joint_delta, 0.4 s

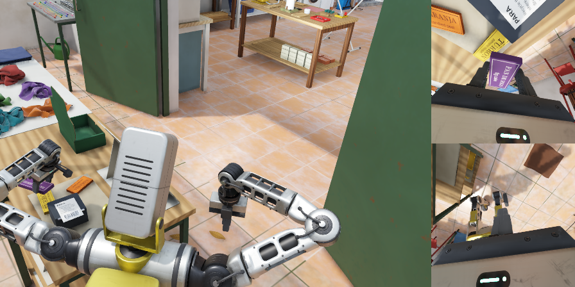R joints 150 59 -117 132 -52 91 66, 272 -210 244, 0 0 -100, 0 -100 0, 0. L joints 127 81 -120 100 -107 97 -88, 402 527 160, 8 38 -92, -98 22 0, 56. Torso joints 359. Base. Camera -575 -283 1114, 83 12 -55, 18 -98 6

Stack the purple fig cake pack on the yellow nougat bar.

L419534477450486267194494 B500500500
